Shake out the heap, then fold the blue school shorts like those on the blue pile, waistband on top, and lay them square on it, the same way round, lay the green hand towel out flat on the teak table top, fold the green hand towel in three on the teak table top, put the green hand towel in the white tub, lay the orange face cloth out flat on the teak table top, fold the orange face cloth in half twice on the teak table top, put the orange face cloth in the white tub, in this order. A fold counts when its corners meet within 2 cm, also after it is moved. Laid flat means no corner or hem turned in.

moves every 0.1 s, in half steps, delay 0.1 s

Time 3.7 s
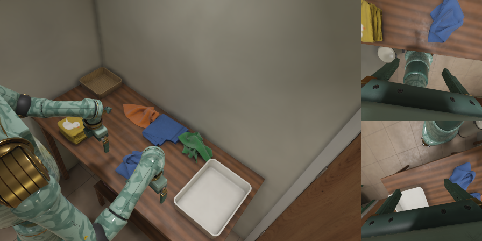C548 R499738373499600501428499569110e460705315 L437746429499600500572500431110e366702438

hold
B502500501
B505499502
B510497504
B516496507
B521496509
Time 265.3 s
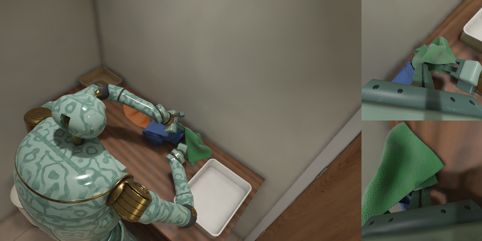C548 R540805469529565571476576440004e535764358 L535775481562575524491536407002e432717485

hold
hold
R489490483498500500500 L500486498498498498500
R481480468496500503500 L501472496496496499500
R477474457494500503500 L503462493496494499500
R477472453492500503500 L504456489495494497500
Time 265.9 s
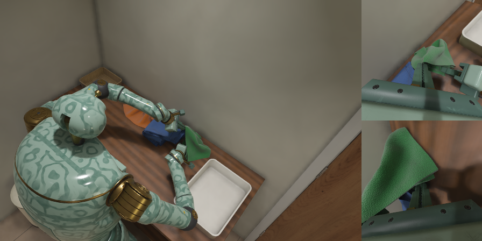C548 R537801463528567569475574438004e536764354 L536770480562575524494535406002e432715485

R474466451490500503500 L502450488493494495500
R474460449490498503500 L500446490493492495500
R474454449488498504500 L500442488493492495500
R476450451488496504500 L500438486491492495500e500462502
R479444455491490505500 L496436484489490496500
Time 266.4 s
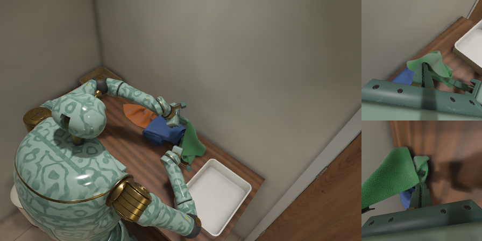C548 R530790449524574563474568431004e540761347 L536755477563574523502528404002e432708486

R481440454493482505500 L493432483487490494500
R483436456493478505500 L493432479487488492500
R484434460493476507500 L490432477487488492500
R487434466495478507500 L488434475487490494500
R489434467495480507500 L486436476487490494500
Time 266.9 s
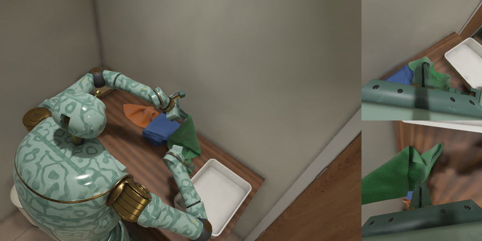C548 R525773438509578562485562423004e549750340 L534737472566572521514516402002e430698487

R492436471493480507500 L486440476489490496500
R492440477495482505500 L487446478491492495500
R495444481497484505500 L489452479491492495500
R496454484497486505500e514470500 L489460483491494495500
R497472492 L492476489496496499500
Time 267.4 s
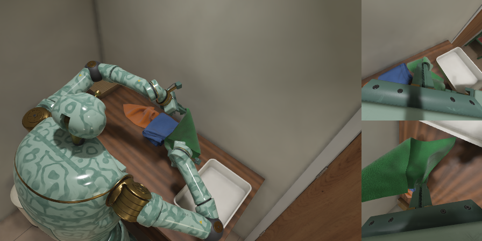C548 R524758431496581559494558419004e555738338 L531723466567571520522506403002e428690487

R500490498
hold
hold
hold
hold
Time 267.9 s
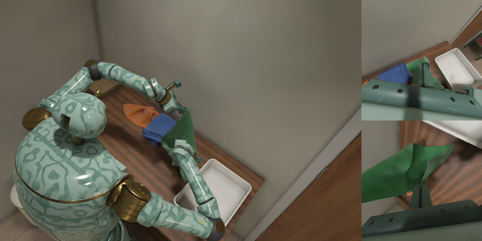C548 R524757431495581558495558419004e556738338 L530722466567571520522506403002e428690486

hold
hold
hold
hold
hold
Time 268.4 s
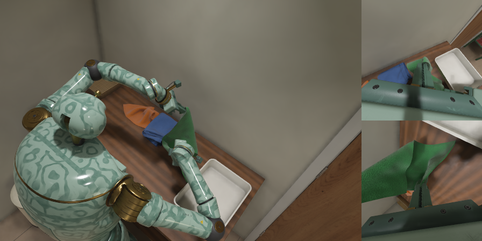C548 R524757431495581558495558419004e556738338 L530722466567571520522506403002e428690486

hold
hold
hold
hold
hold
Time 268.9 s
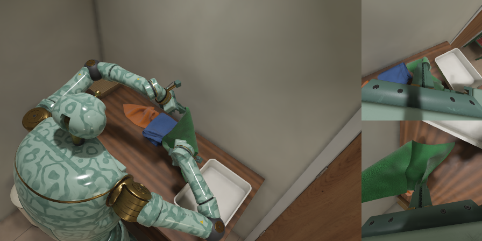C548 R524757431495581558495558419004e556738338 L530722466567571520522506403002e428690486

hold
hold
hold
hold
R500496498500498500500 L498496498
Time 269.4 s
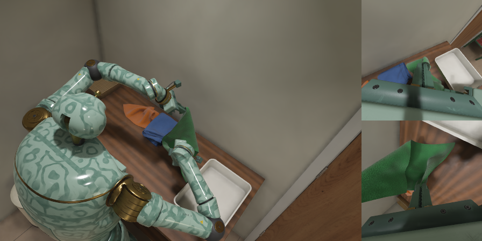C548 R524757431495581558495558419004e556738338 L530722466567571520522506403002e428690486

R501484496500494500500 L489490492493496497500
R503470491500488498500 L480482485487492496500
R502460488500484498500 L471478482485492496500
R504456485502482500500 L465476481483490496500
R506454487502482500500 L461476482481490497500
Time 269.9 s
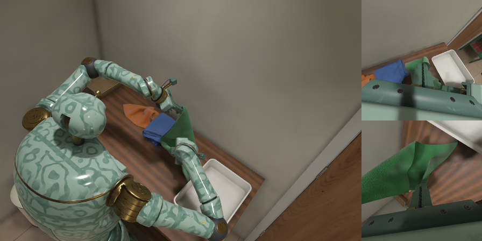C548 R525749429489581558504559419004e558732335 L524718462568571517529495404002e424687488

R506454485502480498500 L457476482481488497500
R504452487502478498500 L451478483479486495500
R504452487502476498500 L447480484477486495500
R504454487502474498500 L444486488475486496500
R502458490502474500500 L440492491475486496500
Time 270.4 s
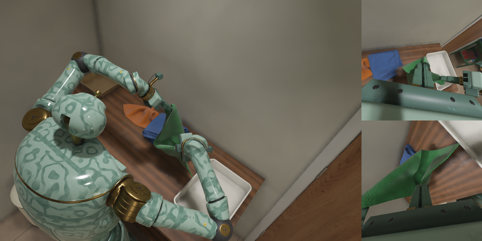C548 R526737425478580556522560423004e560725333 L511713458569571511540475412002e413684492

R501460492506476497500 L434496494473488498500
R499464492507478495500 L429500497472490502500
R499466494509478495500 L421504500470490504500
R501470494510476497500 L418508506470490504500
R501474496510476497500e499506506 L417510514470490504500
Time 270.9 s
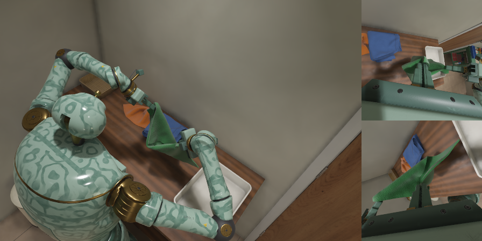C548 R527727423469577556541564435004e560723333 L491713458568573500549454426002e393686496

R499478496507480495500 L422510520472492504500
R498482498507482495500 L429510527474492504500
R498486500508484497500 L438510534478492503500
R498490500506486497500 L443514535481492505500
R498490500504490497500 L447516534482494505500
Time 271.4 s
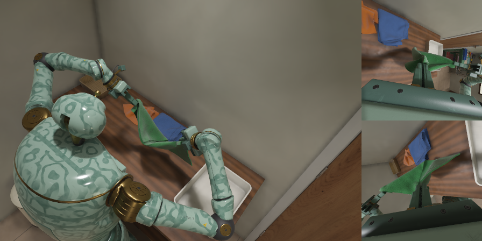C548 R526722423462574555553566447004e560724335 L472716466566574489556441442002e369694495

R496492503504492497500 L450516534484494502500
R496494503504490497500 L454516533486494502500
R496496501504492497500 L460516530488496504500
R496496501504494499500 L465514525490496503500
R498498500502496500500 L480508515
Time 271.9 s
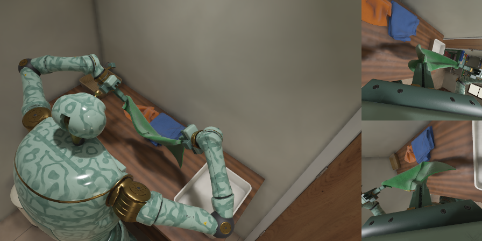C548 R526721424459573555558567453004e560724337 L461721475565574482560436452002e355699490

hold
hold
hold
hold
hold
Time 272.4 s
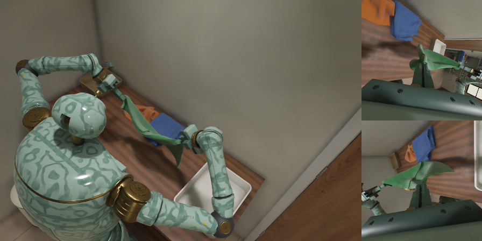C548 R526721424459573554559567454004e561724337 L460721475565574482560436452002e354700490

hold
hold
hold
hold
hold
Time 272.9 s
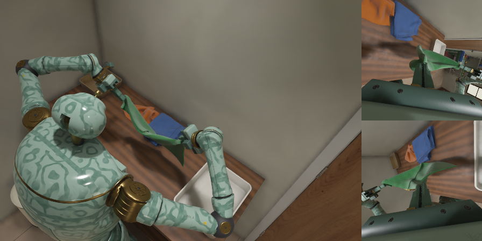C548 R526721424459573554559567454004e561724337 L460721475565574482560436452002e354700490

hold
hold
hold
hold
hold
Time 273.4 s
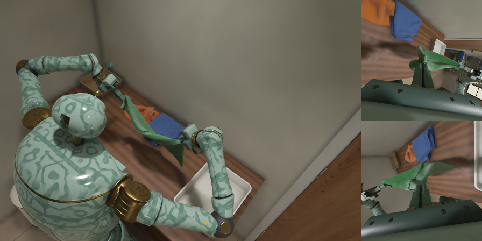C548 R526721424459573554559567454004e561724337 L460721475565574482560436452002e354700490

hold
hold
hold
hold
hold
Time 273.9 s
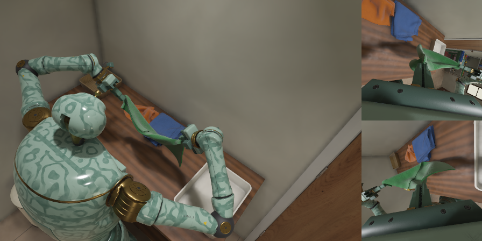C548 R526721424459573554559567454004e561724337 L460721475565574482560436452002e354700490

hold
hold
R498498498 L487498506
L474498514
R497496496 L465498521
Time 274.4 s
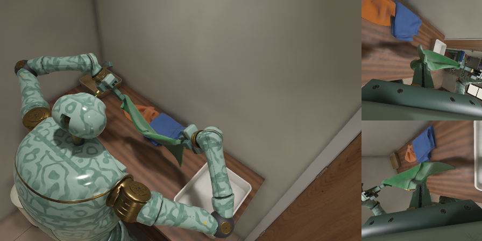C548 R526721423459573554558567454004e561724337 L457721477565574482560436452002e352700488

R497496496 L461496524498500500500
R497496496 L461496524
R497496496 L461498524
R497496496 L465498523
R497498496 L472498518
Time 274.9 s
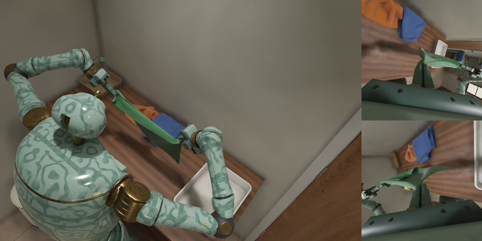C548 R525720423459573554559567454004e561724336 L447720484565574482560435453002e343701483

L485498508
L494500503
hold
hold
hold
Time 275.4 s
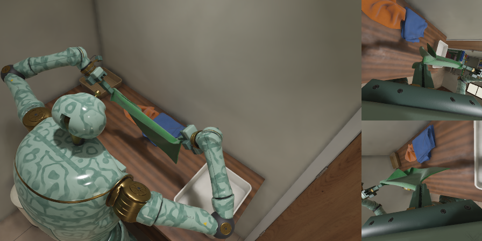C548 R525720423459573554559567454004e561724336 L445720485565574482560436453002e342702482

hold
hold
hold
hold
hold
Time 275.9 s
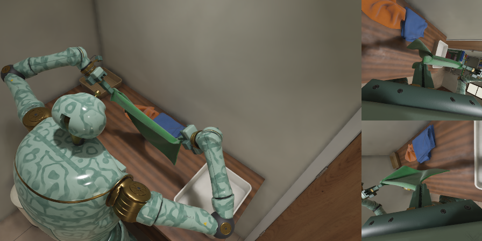C548 R525720423459573554558567454004e561724336 L445720485565574482560436453002e342702482

hold
hold
hold
hold
hold
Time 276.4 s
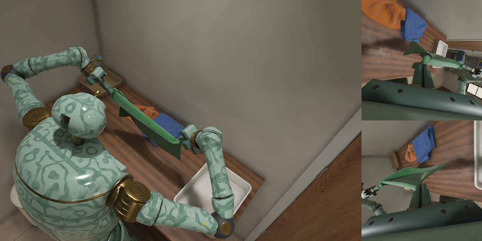C548 R525720423459573554558567454004e561724336 L445720485565574482560436453002e342702482

hold
hold
hold
hold
hold
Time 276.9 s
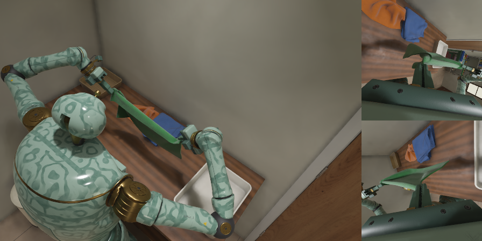C548 R525720423459573554558567454004e561724336 L445720485565574482560436453002e342702482

hold
hold
hold
hold
hold
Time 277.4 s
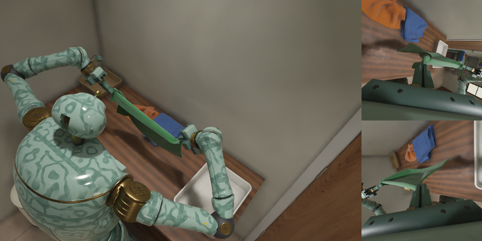C548 R525720423459573554558567454004e561724336 L445720485565574482560436453002e342702482

hold
hold
hold
hold
hold
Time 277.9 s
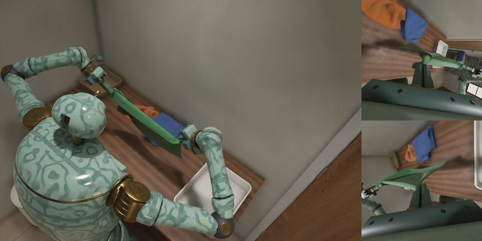C548 R525720423459573554558567454004e561724336 L445720485565574482560436453002e342702482

hold
hold
hold
hold
hold
